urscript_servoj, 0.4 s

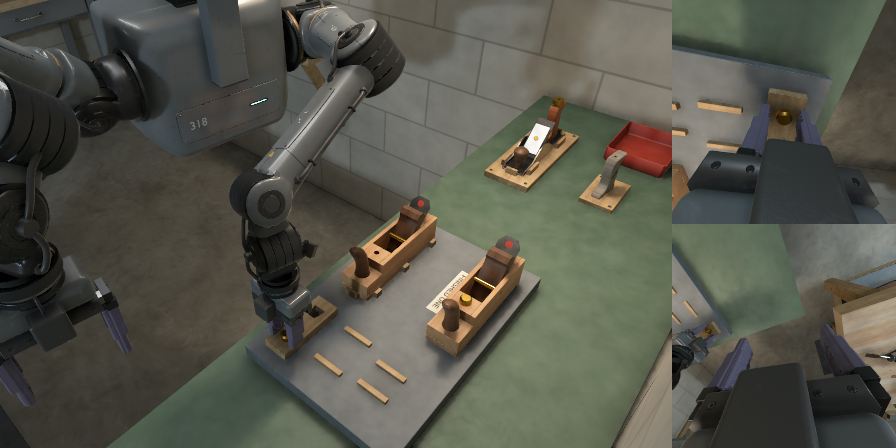R joints -29 142 22 87 -72 45 119, 502 -433 321, 0 0 -100, 0 -100 0, 94. L joints 105 -17 -119 78 -60 21 106, 430 -130 59, 0 0 -100, -99 -17 0, 38. Torso joints 596. Base. Camera 958 -414 803, -61 46 -64, 62 78 -3
servoj([-0.5103, 2.4856, 0.3912, 1.5255, -1.2615, 0.7781, 2.0767]) # right
rq_move(0) # right
servoj([1.8241, -0.2892, -2.0827, 1.3543, -1.0452, 0.3628, 1.8443]) # left
rq_move(153) # left
set_torso([0.596])
set_base([0.000, 0.000, 0.0000])

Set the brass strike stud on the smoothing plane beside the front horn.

servoj([1.8245, -0.2864, -2.0821, 1.3593, -1.0452, 0.3602, 1.8459]) # left
rq_move(255) # left
